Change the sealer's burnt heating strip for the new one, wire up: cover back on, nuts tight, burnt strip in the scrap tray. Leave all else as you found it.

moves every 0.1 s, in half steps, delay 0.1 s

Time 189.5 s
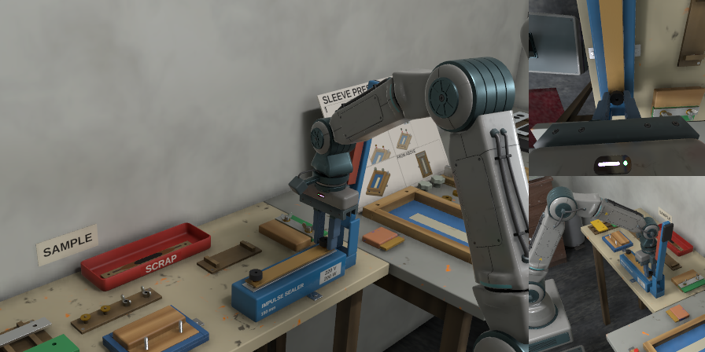C524 R535668547500600500433500574024e572567479

hold
hold
R500500500500524500500
R500500500500542500500
R500500500500532500500
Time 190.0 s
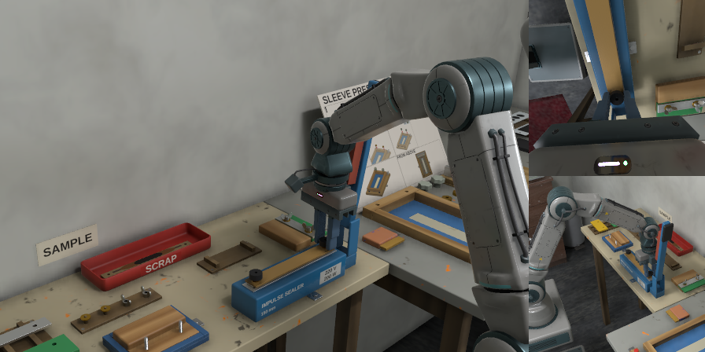C524 R535668547500600500442501582024e572567479

hold
hold
R500500500500522500500e504500501
R500500500500542500500
R500500500501532501500
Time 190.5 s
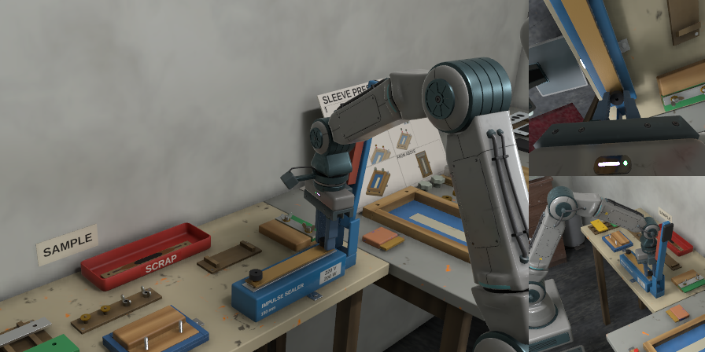C524 R535668547500600499460501592023e571567479

hold
hold
R500498500500524500500
R500498500500542500500
R500498500500534500500
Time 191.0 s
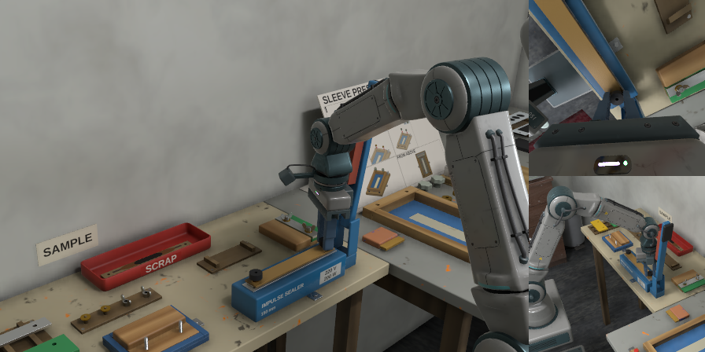C524 R535668547500600500477500597023e571567478

hold
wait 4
R503498500
hold
hold
R503498500500496500510
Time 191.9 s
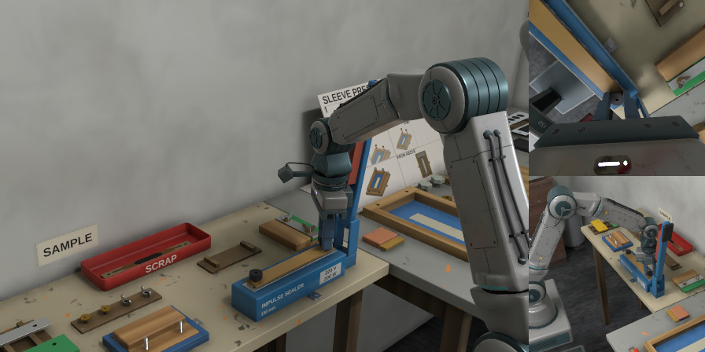C524 R535668547500600500487500599023e570567478

R501498499500484500500
R501498499500454500500
R500500500500424500500
R500500500500410500500
R500500500500408500500
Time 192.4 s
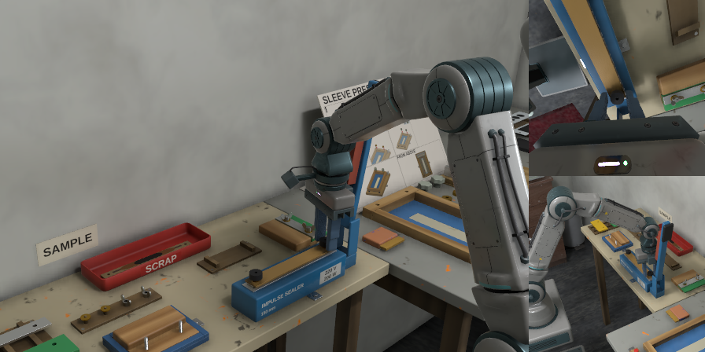C524 R535668547500600500448500586033e571566479

R500500500501408499500
R500500500501408499500
R500500500500408500500
R501500501499416499500
R500500500499448499500
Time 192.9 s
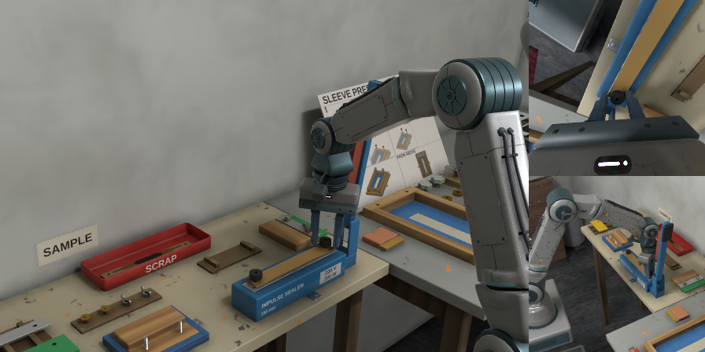C524 R535667547500600500401500517033e575566480

R499500499500480500500
hold
hold
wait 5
R500500500500500500467
hold
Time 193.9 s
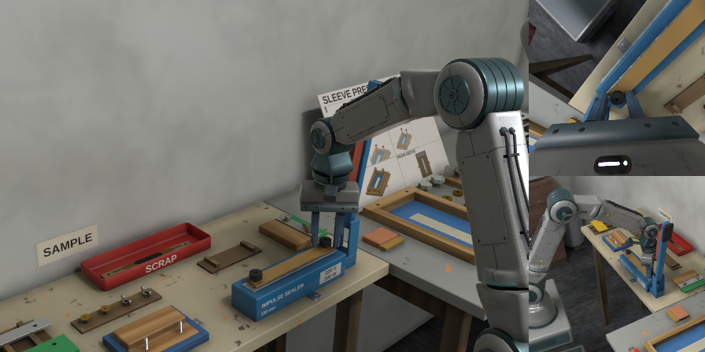C524 R535668547500600500400500501033e576567481

hold
hold
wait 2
R500500500500524500500
R500500500500546500500
R500502500500558500500
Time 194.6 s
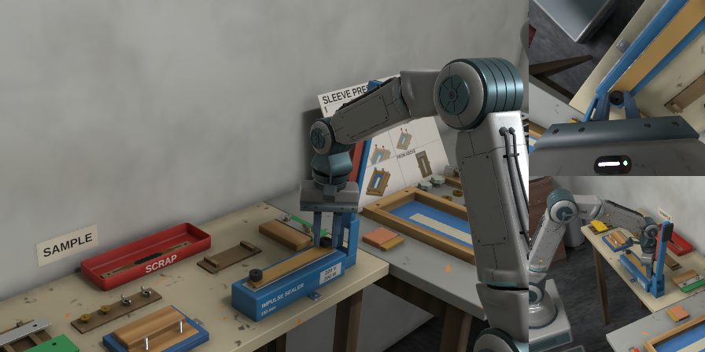C524 R535668547500600500400500507024e576567481

R500502500500558500500
R500500500500558500500
R500500500500556500500
R500500500500556500500
R500500500501556501500e499500499
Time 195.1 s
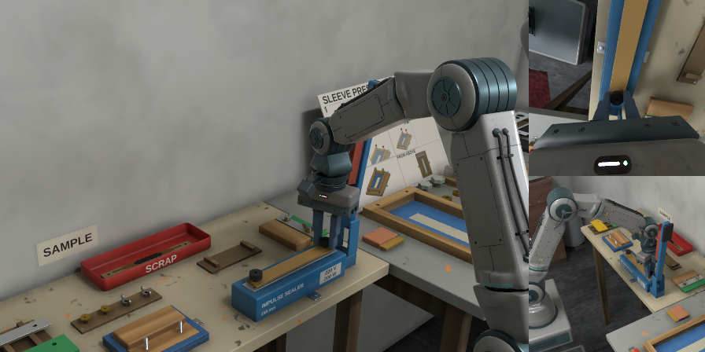C524 R535668547501600500417501555023e573567480

R500500500501538501500
hold
hold
R500500500499524501500
R500500500499542501500
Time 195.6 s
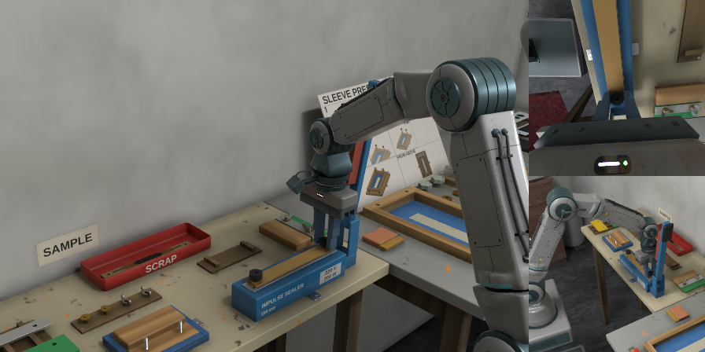C524 R535668547500600500434500575024e573566479

R500500500500532500500
hold
hold
R500500500500524500500
R500500500500542500500
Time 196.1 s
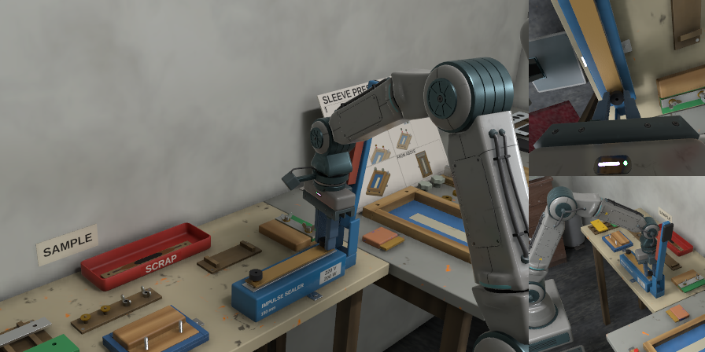C524 R535668547500600500450500587024e572567479

R500500500500532500500
hold
hold
R500500500500522500500
R500500500500540500500
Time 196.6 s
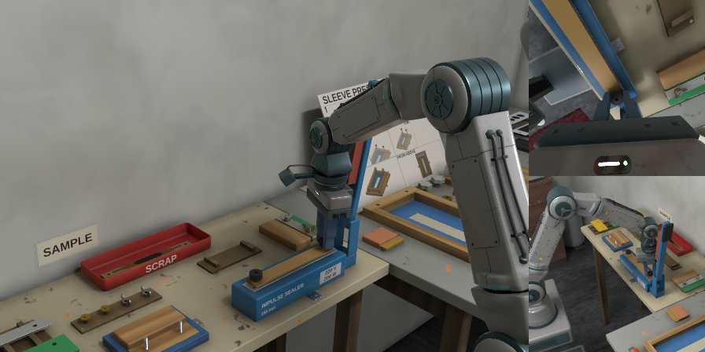C524 R535668547500600500469500595022e571567478

R500500500500534500500
hold
hold
R501500499501496501510
R501500499500484500500
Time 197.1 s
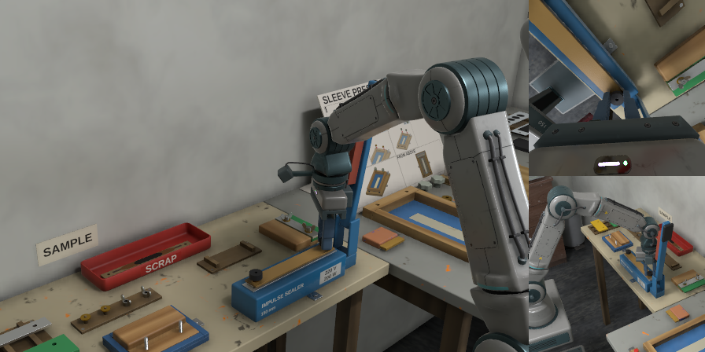C524 R535668547500600500487500599026e570567478

R500500500500454500500
R500502503500426500500
R501500501500412500500
R500500500500408500500
R499500499501408499500
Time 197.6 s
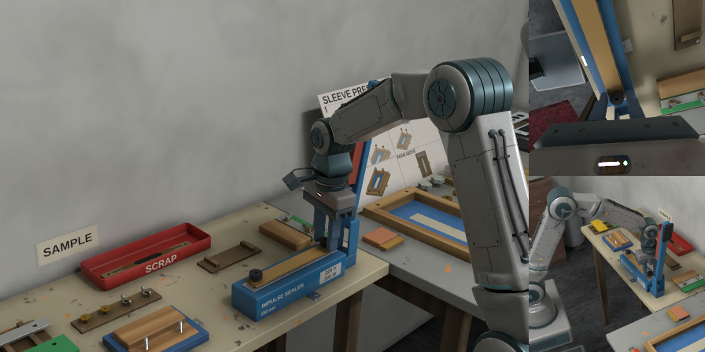C524 R535668547500600500441500581033e572567479

R501500499501408499500
R500498500499408499500
R501500501499416499500
R500500500500446500500
hold
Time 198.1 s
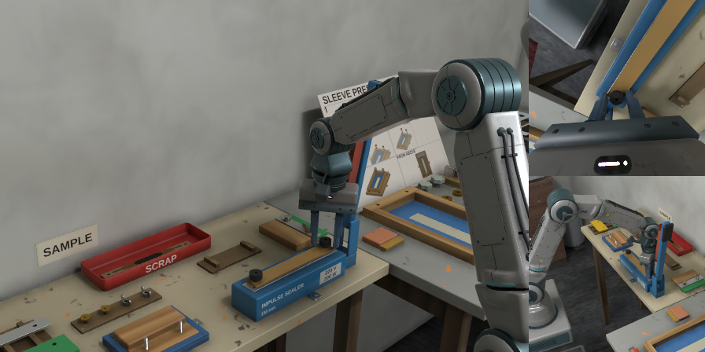C524 R535668547500600500400500505033e576567481

hold
hold
R500500500500500500467
hold
hold
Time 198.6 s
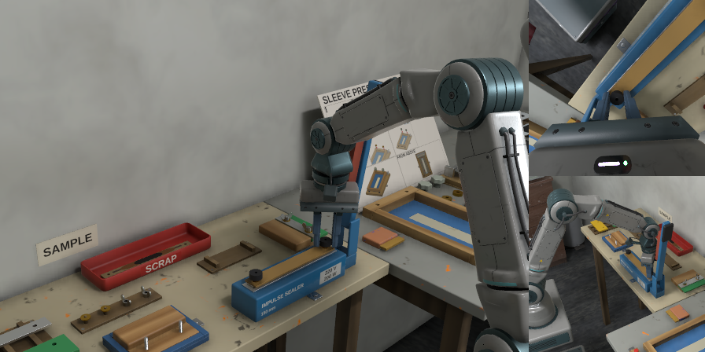C524 R535668547500600500400500501024e576567481

hold
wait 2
R500500500500524500500
R500500500500548500500
R500500500500558500500
R500500500500558500500
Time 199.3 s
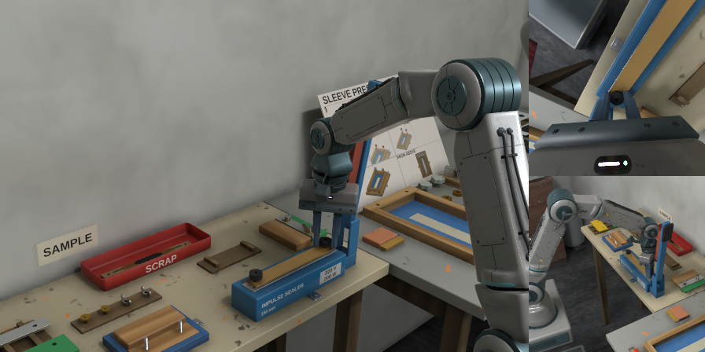C524 R535668547500600500403500523024e575567481

R500500500500556500500
R500500500500556500500e497500500
R500502500500556500500
R501502501501556501500
R500502500501538501500
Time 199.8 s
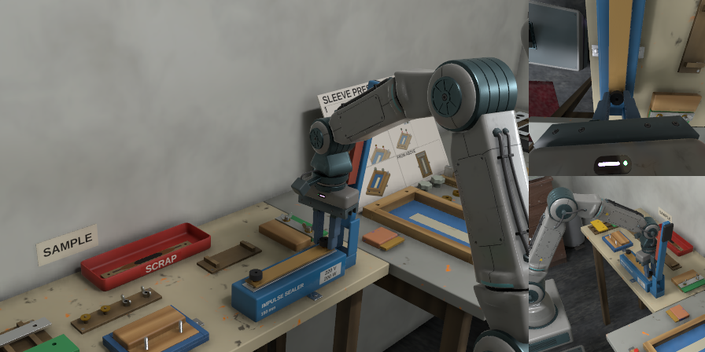C524 R535668547501600500426501567024e573567480

hold
hold
R500500500499524501500
R500500500499542501500
R500500500500532500500
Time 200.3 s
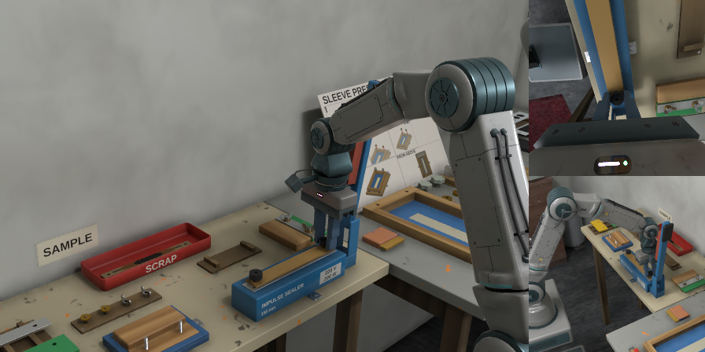C524 R535668547500600500442500582024e572567479

hold
hold
R500500500500524500500
R500500500500542500500
R500500500500532500500
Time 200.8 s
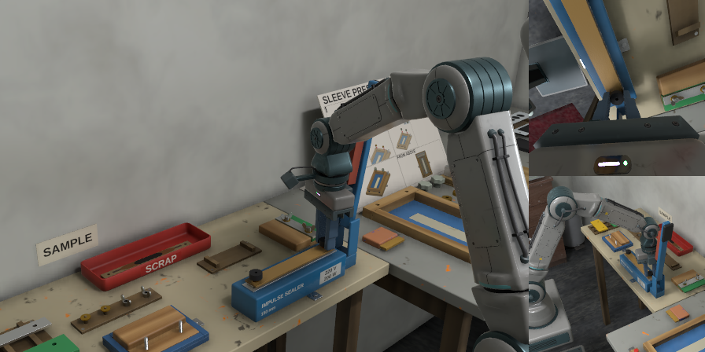C524 R535668547500600500460500592023e571567479

hold
hold
R500500500500522500500
R500500500500540500500
R500500500501532501500
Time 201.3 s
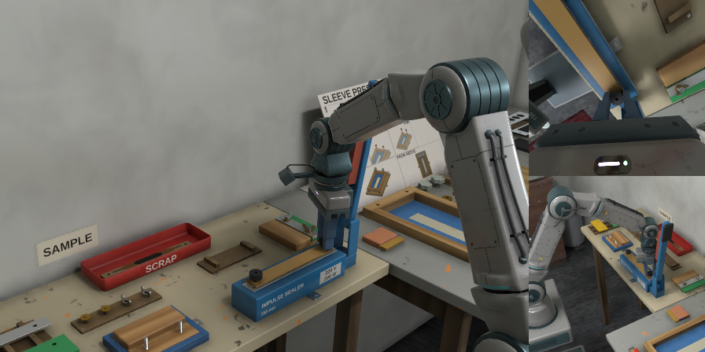C524 R535668547500600499478501598023e570567478

hold
R501500499500506500500
hold
R501500499500504500510
R501500499500498500500
R501500499500486500500
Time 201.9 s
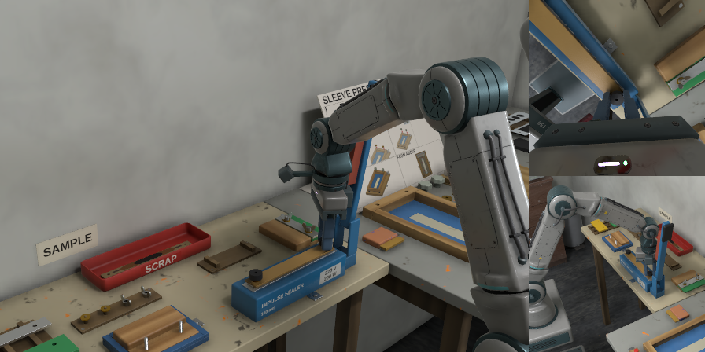C524 R535668547500600500487500599023e570567478

R499500501500454500500
R499500501500424500500
R501500501500410500500
R501500499501408499500
R500500500501408499500
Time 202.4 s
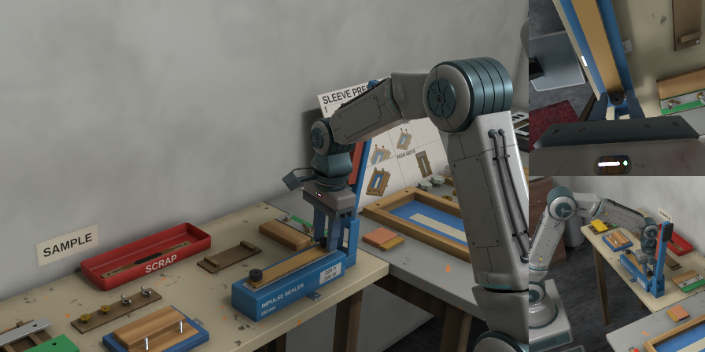C524 R535668547500600500441500581033e572567479

R500500500499408499500
R501500501499410499500
R500500500500416500500
R500500500500446500500
R500500500
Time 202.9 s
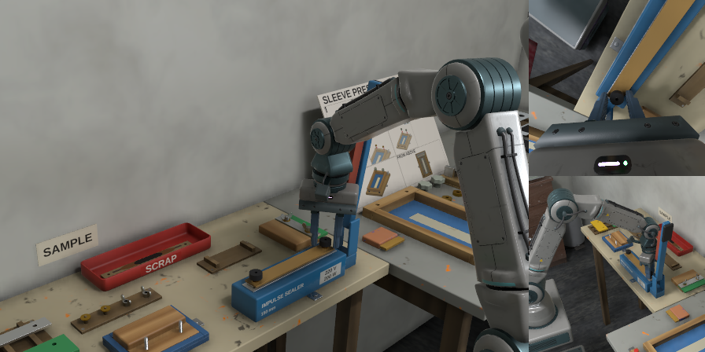C524 R535668547500600500401500510033e575567481

hold
R500500500500500500500
hold
hold
R500498500500500500467
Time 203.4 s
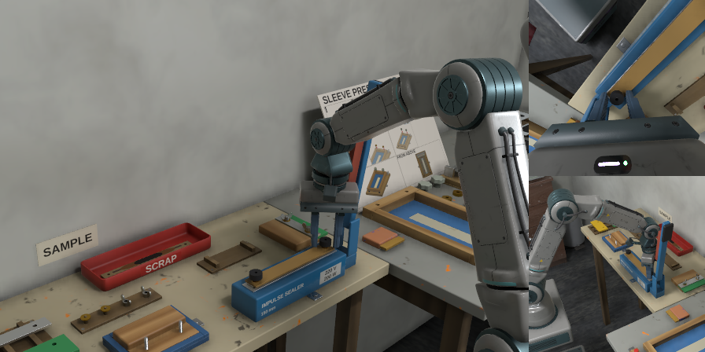C524 R535668547500600500400500501033e576567481

hold
hold
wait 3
R500500500500524500500
R500500500500548500500e499500499
R500500500500558500500
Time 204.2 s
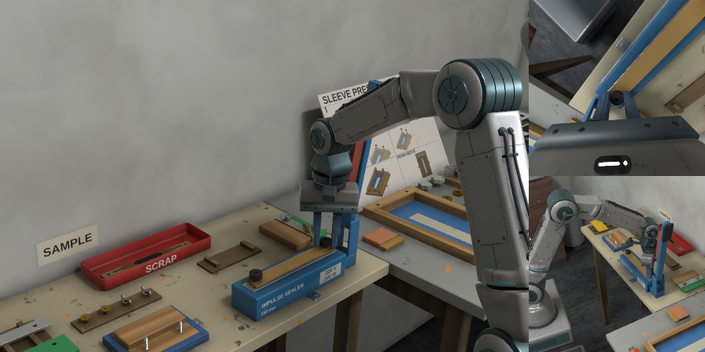C524 R535668547500600500400500507024e575567481

R500500500500558500500
R499500499500556500500
R499500499501556501500
R500500500501556501500
R500500500500556500500
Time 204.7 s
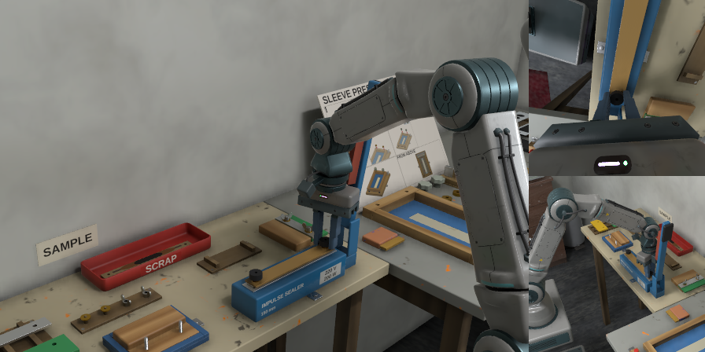C524 R535668547500600500417500555023e574567480

R500500500500536500500
R500500500500516500500
hold
hold
R500500500500524500500
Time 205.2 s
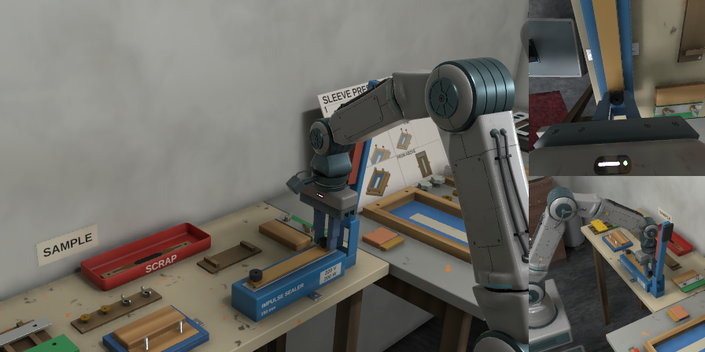C524 R535668547500600500434500575024e572567479

R500500500500542500500
R500500500500532500500
hold
hold
R500500500501524501500
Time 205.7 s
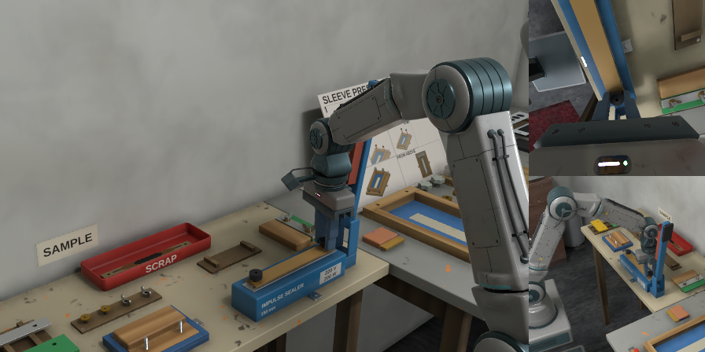C524 R535668547501600500450501586024e571567479

R500500500500542503500
R500500500499532501500
R501500501500512500500
hold
hold
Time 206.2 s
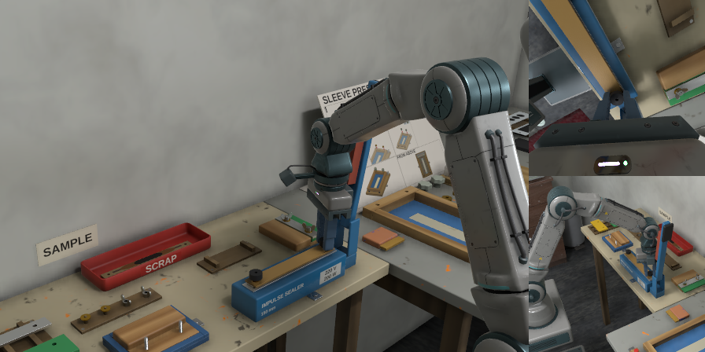C524 R535668547500600499469500595022e570567478

R500500500500520500500
R500500500500540500500
R500500500500532500500
R503500500500516500500
hold
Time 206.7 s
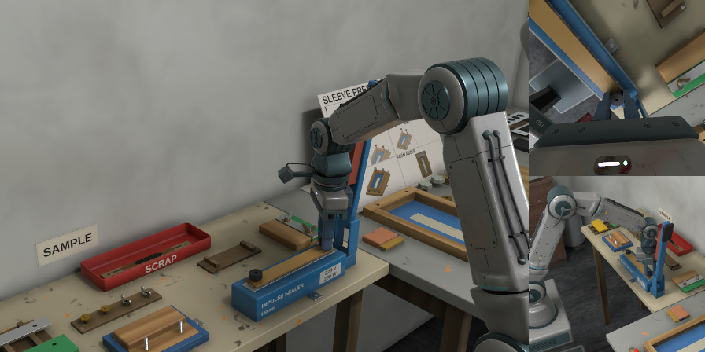C524 R535668547500600500486500599023e569567478

hold
R501500499500496500510
R501500499500484500500
R500498500501454499500
R499500501501426499500
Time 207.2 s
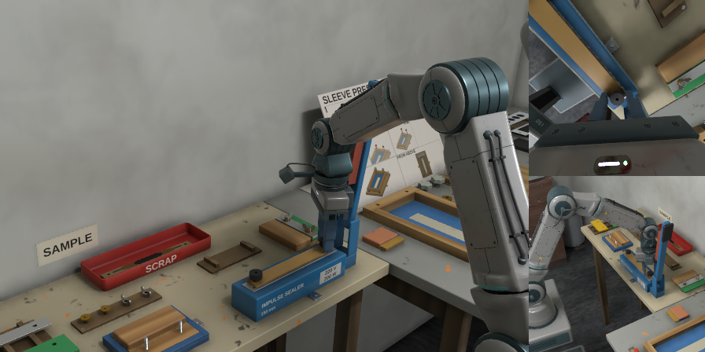C524 R535668547500600499481500598033e570567478

R500500500500412500500
R501500501500408500500
R500500500500408500500
R500500500500408497500e520502511
R500500500500408497500
